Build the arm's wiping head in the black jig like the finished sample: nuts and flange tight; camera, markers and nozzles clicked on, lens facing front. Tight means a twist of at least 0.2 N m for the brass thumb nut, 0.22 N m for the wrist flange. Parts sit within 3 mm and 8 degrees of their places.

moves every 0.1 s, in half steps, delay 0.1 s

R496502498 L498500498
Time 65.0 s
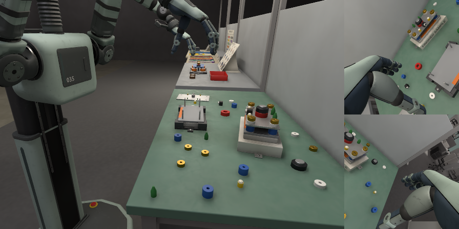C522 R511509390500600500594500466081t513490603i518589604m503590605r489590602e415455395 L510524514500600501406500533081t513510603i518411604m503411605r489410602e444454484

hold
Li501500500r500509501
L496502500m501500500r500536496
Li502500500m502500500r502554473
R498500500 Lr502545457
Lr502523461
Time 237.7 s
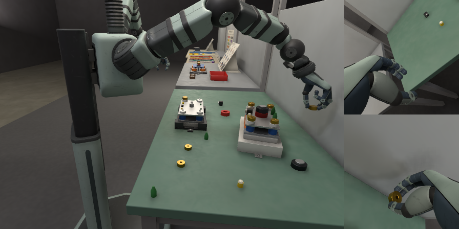C522 R615555423501600500594499466019t513523604i520554605m505555605r492535548e531486413 L482556595500600500400500497037t512485605i520436605m505436605r492466555e441456559

R426482565500460500500r500501499
R425498567500460500500
R423508570502460502500
R423514570502462502500
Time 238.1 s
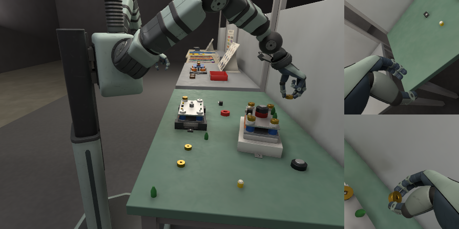C522 R601552437501600499600499494019t512523604i520554605m505555605r492536547e523477405 L482556595500600500400500497037t512485605i520436605m505436605r492466555e441456559

R423516570500462502500
R425516569500460500500
R425514567500460500500
R423516568500460502500
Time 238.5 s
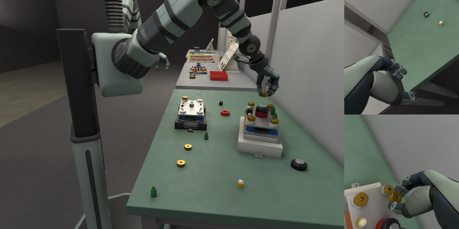C522 R585555452501600500597499522019t512523604i520554605m505555605r492536547e519475402 L482556595500600500400500497037t512485605i520436605m505436605r492466555e441456559

R423516570502460502500e500500502
R425516569502460500500e502502506
R425516567500462500500e505500514
R425514567500460502500
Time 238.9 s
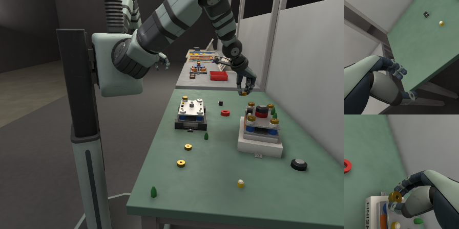C522 R570558467501600500587499549019t512523604i520554605m505555605r492536547e518474402 L482556595500600500400500497037t512485605i520436605m505436605r492466555e441456559

R425516567500460502500
R425516567500460500500
R423516570502460500500
R423516568502460502500
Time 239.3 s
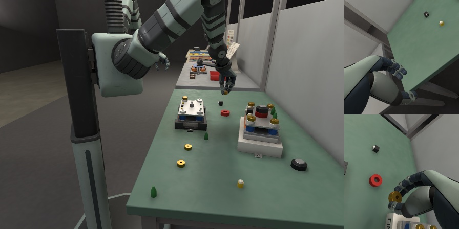C522 R555561482501600500570500572019t512523604i520554605m505555605r492536547e520473408 L482556595500600500400500497037t512485605i520436605m505436605r492466555e441456559

R425518567500460500500
R426520565500460500500
R432520561502462500500
R443520550502462502500
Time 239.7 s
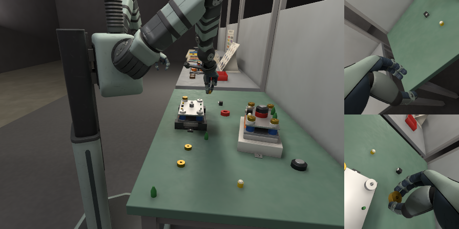C522 R539564496500600500546500589019t512523604i520554605m505555605r492536547e523473418 L482556595500600500400500497037t512485605i520436605m505436605r492466555e441456559

R460522533500460502500
R477522518500462500500
R490514505502476500500
R498506498
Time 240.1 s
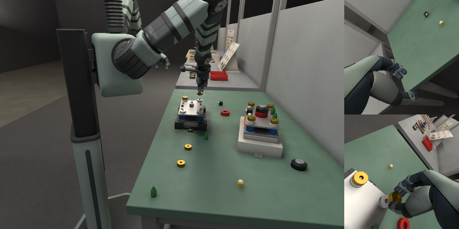C522 R532569503500600500521500598019t512523604i520554605m505555605r492536547e526476424 L482556595500600500400500497037t512485605i520436605m505436605r492466555e441456559

hold
hold
hold
hold
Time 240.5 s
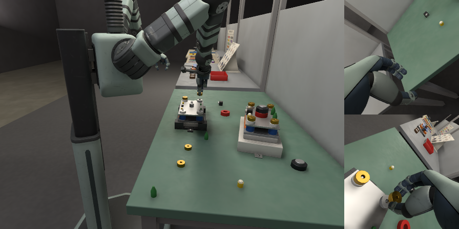C522 R532569503500600501519499598019t512523604i520554605m505555605r492536547e527477423 L482556595500600500400500497037t512485605i520436605m505436605r492466555e441456559

R500502498
R502502496
hold
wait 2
R498510498
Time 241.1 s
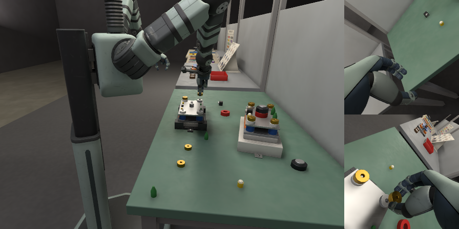C522 R533569503500600501520499598019t512523604i520554605m505555605r492536547e527478423 L482556595500600500400500497037t512485605i520436605m505436605r492466555e441456559

R498518498
R498518498
R498514498
R498512498
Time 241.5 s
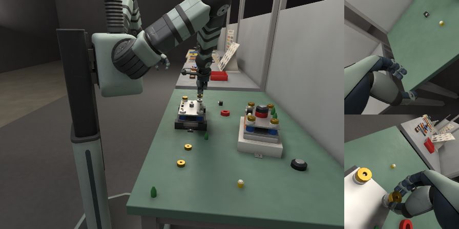C522 R533571503500600501520499598019t512523604i520554605m505555605r492536547e528479424 L482556595500600500400500497037t512485605i520436605m505436605r492466555e441456559

R498510496
R498508498e506508500
R498508498e506508500
Re502504500
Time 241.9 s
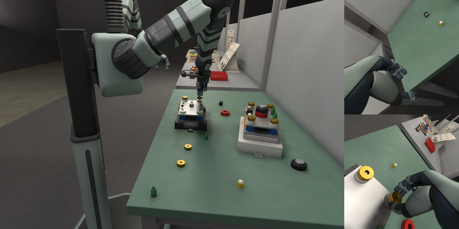C522 R533573503500600501520499598019t512523604i520554605m505555605r492536547e529480424 L482556595500600500400500497037t512485605i520436605m505436605r492466555e441456559

hold
hold
hold
R500502498498540500500t503518494i499491497m499492497
R500502498498580500500t504522493i499489497m499490497e480472558
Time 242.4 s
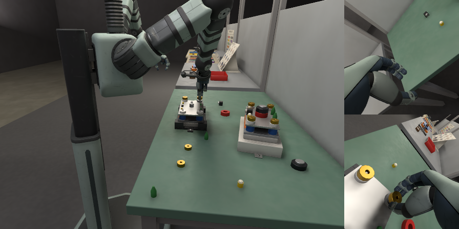C522 R533574503500600501520499598019t512523604i520554605m505555605r492536547e529481424 L482556595500600500400500497037t512485605i520436605m505436605r492466555e441456559

R500500498500596498500t504522492m500490496
R500500498500594498500
R500500498500596500500t503520493e446476616
R500498498500602500500t503518494m500491497
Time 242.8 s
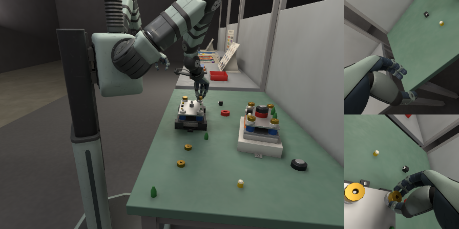C522 R533574503500600500572500569018t513524604i521554605m505554605r492536547e523474441 L482556595500600500400500497037t512485605i520436605m505436605r492466555e441456559

R500496496500606498500t502517495i497491497m499492497
R502496496500606498500t502514496i498493498m499493498e446514594
R500498496500606498500t501507498i499496499m500497499
R500498496500606498500t500501500i501500500m501500500e476536564
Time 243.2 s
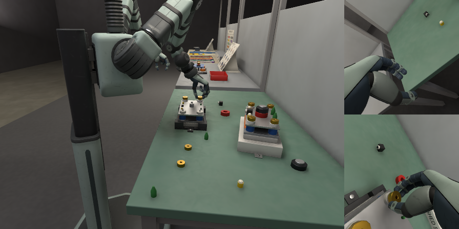C522 R533573503500600500600500503018t513523604i520554605m505554605r492536547e511474463 L482556595500600500400500497037t512485605i520436605m505436605r492466555e441456559

R500498496500580498500t500500499m501501500
R500498496500540500500i500501500m500501500e501520518
R498500496500482500500t501500500i500501500m500501500e499490490
R498502496500428500500t501500500i500502500m500502500
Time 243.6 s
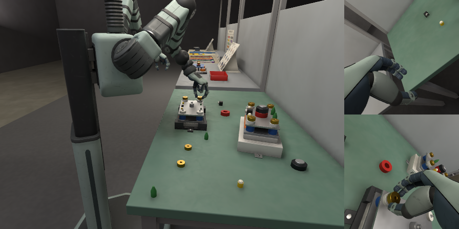C522 R533573503500600500587500450022t512521604i521555605m506555605r492536547e508480473 L482556595500600500400500497037t512485605i520436605m505436605r492466555e441456558

R496502496500394500500t501496500i500506500m500505500r500500501
R496502496502386502500t500495500i499506500m500506500r500499504
R498504496502390502500i499505500
R500504496502396502500t500498500r500499505e545482399
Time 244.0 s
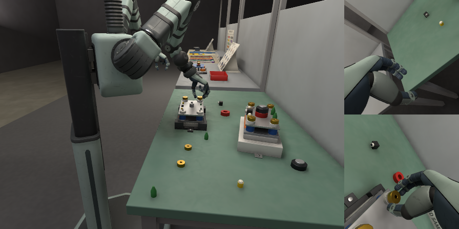C522 R532573503500600500599500512029t513518604i521560605m506560605r492536548e512474461 L482556595500600500400500497037t512485605i520436605m505436605r492466555e441456558

R500506498500400500500r500499504e527480406
R500504498502402500500r500499504e514482417
R498502498502404502500e511492431
R500500498502400502500e526510436
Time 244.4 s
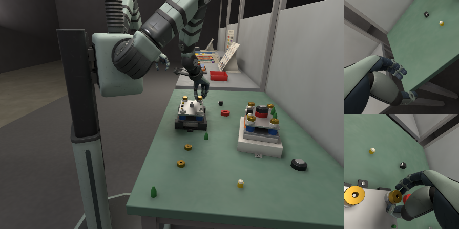C522 R533574503500600499566500575033t513516604i520562605m506562606r492534554e518470443 L482556595500600500400500497037t512485605i520436605m505436605r492466555e441456559

R500500500502394502500r500500501
R502502498502388502500
R502502498502386500500
R502502498500384500500
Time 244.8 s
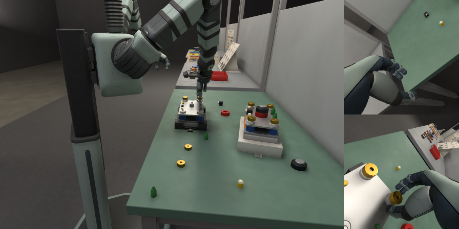C522 R533574503500600500498500600033t513516604i520562605m506562606r492534555e524474432 L482556595500600500400500497037t512485605i520436605m505436605r492466555e441456559

R500502498500384500500
R500502500500386502500
R498502498500386502500t500501500i500498500m500498500
R498502498500386500500t500504500i500495500m500495500
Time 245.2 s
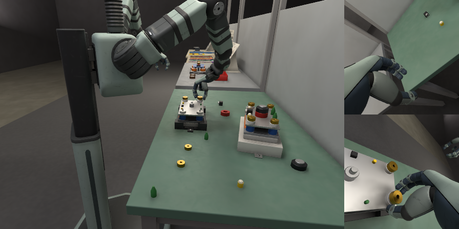C522 R533574503500600500425500566033t513516604i520562605m506562606r492534555e527481441 L482556595500600500400500497037t512485605i520436605m505436605r492466555e441456559

R498500498500388500500t500505500i500494500m500494500
R496500498500422500500i499494500m500494500
Rt500504500i499495500m500499500
R500502496500494500500t500504500i500500499
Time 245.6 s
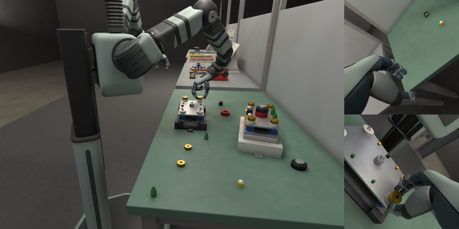C522 R533574503500600500400500499024t513520604i520557606m506557606r492534555e525486458 L482556595500600500400500497037t512485605i520436605m505436605r492466555e441456559

Rt500501500
R500502496t501506498i499494498m500494498r500500499
R498502498500504500500t501514496i498489498m499489496r500500498
R498502498500538500500t501515495
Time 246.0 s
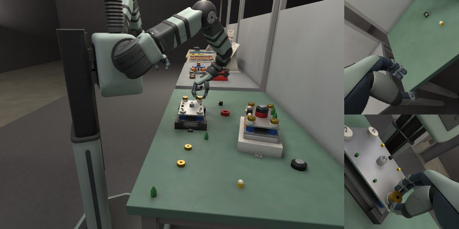C522 R533574503500600500400500496022t513522604i520557605m506557606r492534555e524487459 L482556595500600500400500497037t512485605i520436605m505436605r492466555e441456559

R500502496500582500500t501516495r500500497
R500502494500608500500t502518494i499490497m500491497
R500502494500614500500t501516495i499491497m500492497r500500498e512470407
R500502496500616500500t502518495i499490497m500490497r500500498
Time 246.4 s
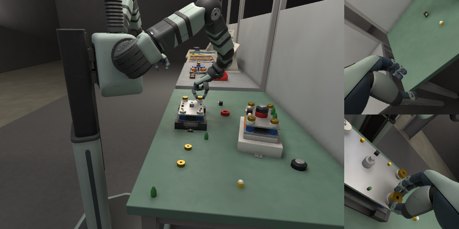C522 R533574503499600500410499543019t512524604i520554605m505555605r492534552e527483448 L482556595500600500400500497037t512485605i520436605m505436605r492466555e441456559

R498500496500616498500t503519494i498489497m500489496r500500498
R498500496498616498500r500500498
R498502496500614500500t503517495i498490497m500490496r500500498
R498502496500614500500t502515495r500501498
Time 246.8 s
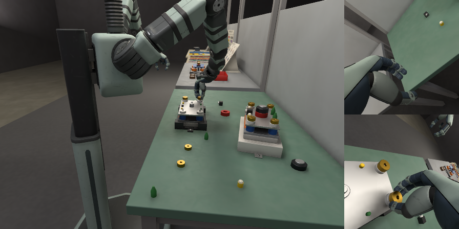C522 R533574503500600500470500595018t512524604i520554605m505555606r492534550e526476433 L482556595500600500400500497037t512485605i520436605m505436605r492466555e441456559

R498502496500612500500t502513496i499492497m499492497e464464531
R498502496498606498500t502512496r500501499e467474548
R498500494498600498500r500501499e476490558
R498500494500596498500t502513496e485504569
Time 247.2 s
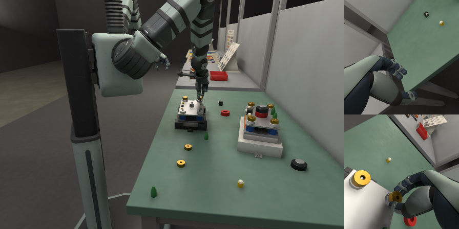C522 R533574503500600500547500588019t512524604i520555605m505555606r492535548e520470438 L482556595500600500400500497037t512485605i520436605m505436605r492466555e441456559

R498498494500598498500t502515495i498490497m500491496r500501499e488518583
R498496496498600500500t501516495e473518594
R498496496498608500500i498489497
R498496496498614498500t500512497i499492498m500493498
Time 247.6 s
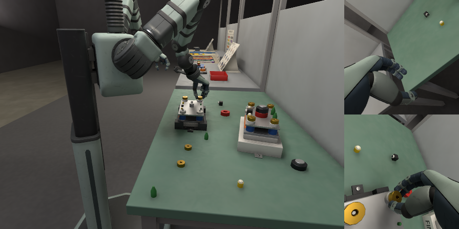C522 R533573503499600500593501538018t513524604i520555605m505555605r492536547e517473454 L482556595500600500400500497037t512485605i520436605m505436605r492466555e441456559

R498498496498616496500t500504499i500497499m500498499
R498498496500606498500t500500499i500501500m500501500e482544563
R498500496500568498500t501500500
R498500496500520500500t501500500i499501500m500501500
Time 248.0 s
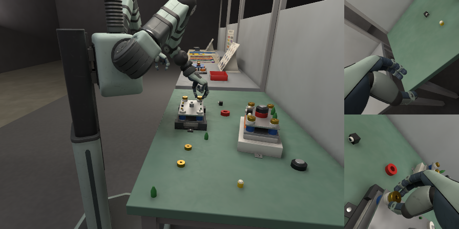C522 R532573503500600500592500460021t513522604i521556605m505556606r492536547e508479471 L482556595500600500400500497037t512485605i520436605m505436605r492466555e441456558

R500502496500458500500t501500500i500501500m500501500
R500502496500412500500t501498500i500503500m500503500
R498502496500390500500t500495500i500505500m500506500r500499503
R498504496502386502500t499494500r500499504
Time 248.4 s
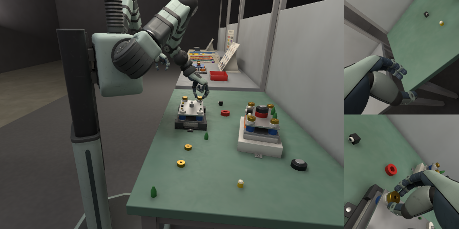C522 R533573503500600499598499478024t514521604i520557605m505557606r492536547e510477468 L482556595500600500400500497037t512485605i520436605m505436605r492466555e441456558

R498504496502392502500t499497500r500499504
R500504496502398502500r500499505e543486395
R500506498500402500500r500499504e523482404
R500504498502404500500r500499504e512484419
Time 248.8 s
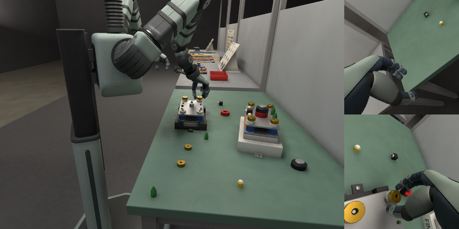C522 R532574502500600499585500553033t513516604i520562605m505562606r492535552e518473449 L482556595500600500400500497037t512485605i520436605m505436605r492466555e441456559

R498502498502402502500e511494435
R500500500502394502500
R502500500502388502500
R504502498502384502500
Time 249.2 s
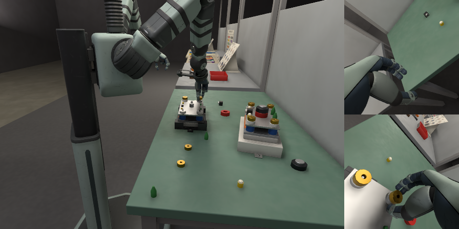C522 R532574503500600499529501596033t513516604i520562605m505562606r492534555e522472435 L482556595500600500400500497037t512485605i520436605m505436605r492466555e441456559

R502502498502384500500
R500502498500384500500
R500502498500384500500
R500502498500386500500
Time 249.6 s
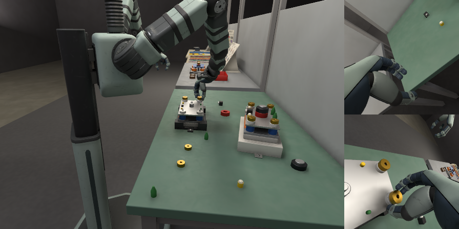C522 R533574503500600500450500586033t513517604i520562605m505562606r492534555e527479435 L482556595500600500400500497037t512485605i520436605m505436605r492466555e441456559

R498502498500386502500t500502501i500497500m500497500
R498502498500386502500t500504501i500494500m500494500
R498502498500402500500t500505500
R498500498500446500500t500506500i500494500m500494500
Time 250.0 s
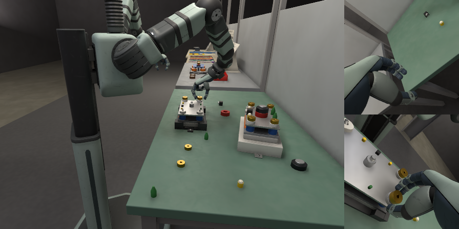C522 R533574503500600501402499521029t513518605i520559606m505560606r492534555e527485452 L482556595500600500400500497037t512485605i520436605m505436605r492466555e441456559

R498500496498484500500t500502499i499498499m500499499
Rt500508498i499496498m500496498r500500499
Rt501516495i499492497m500493496r500500498
Rt502523492i499488497m500489496r500500497
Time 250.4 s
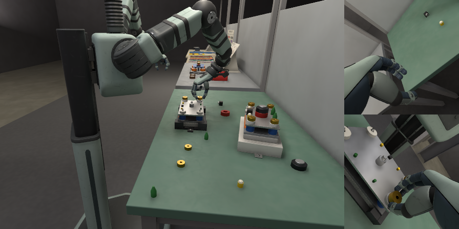C522 R533574503499600500400499497022t513522604i520556605m505557605r492534555e525487458 L482556595500600500400500497037t512485605i520436605m505436605r492466555e441456559

R498502498500504500500
R498502498500536500500t502519493r500500498
R498502500502580498500t501514496i498493498m500492497r500500498
R500502498502606498500r500500498
